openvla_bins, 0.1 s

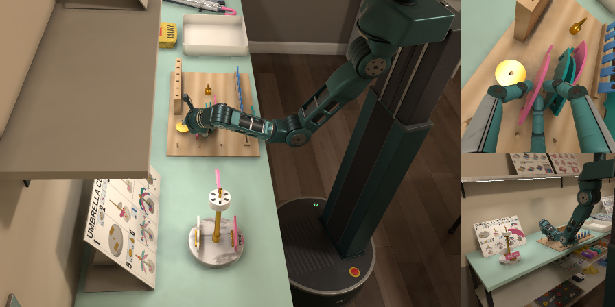R -120 -110 1657, -9 3 99, 100 0 9, 20, tips 0 -18 153, 16 9 153, -16 9 152. Base. Camera 1183, 7 -69 -72

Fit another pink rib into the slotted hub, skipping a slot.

128 128 128 128 128 128 16 128 128 128 128 128 128 128 128 128 128 128 128
